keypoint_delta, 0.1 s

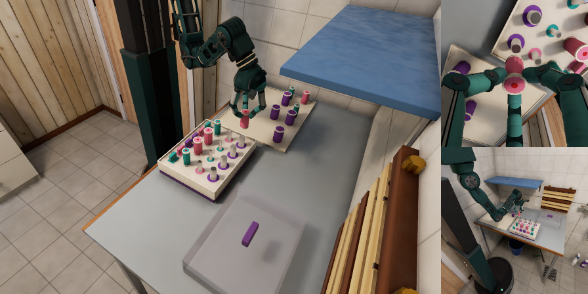R 99 445 642, 1 100 0, -86 0 52, 22, tips 0 -19 152, 17 10 151, -17 10 151. Base. Camera 1468, 3 68 73, 100 -4 0

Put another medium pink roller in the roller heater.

R453496453483500505512500495t500518491i480487487m521487487
